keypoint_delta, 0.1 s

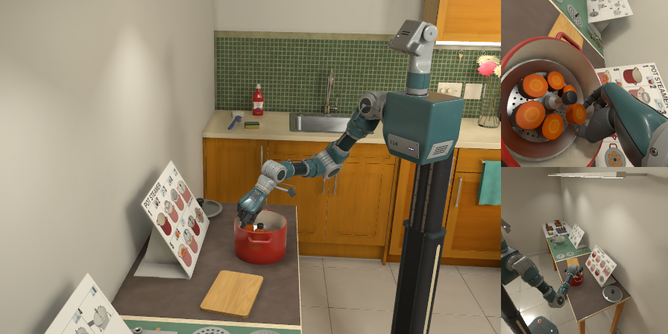R -1 820 1624, -27 95 14, -54 -3 -84, 21, tips 16 22 125, 15 72 125, 6 45 62, -10 43 56, -22 41 51. Base. Camera 912, 1 34 94, 100 -2 0

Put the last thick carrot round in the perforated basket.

R501512501491499487507500512t501512498i501489498m500500501r500500500l501499501 B500500500
